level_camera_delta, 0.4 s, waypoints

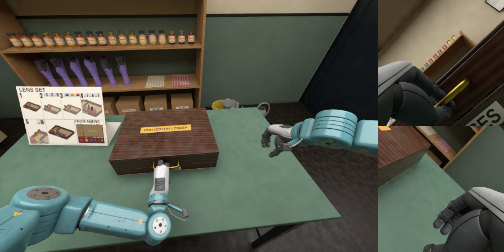R 289 412 332, 0 100 0, -8 0 100, 28, tips 15 25 125, 21 68 125, 4 68 125. L -97 519 328, -8 59 80, 6 80 -59, 0, tips 16 -45 122, 25 -50 126, 4 -44 123. Base. Head -5 42. Camera 595, 0 67 74, 100 0 0

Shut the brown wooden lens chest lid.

R500500500500500500499t500500500i500500500m500500500 L501504499500501500500t503484492i495515493m500502499 B500500500 E501500
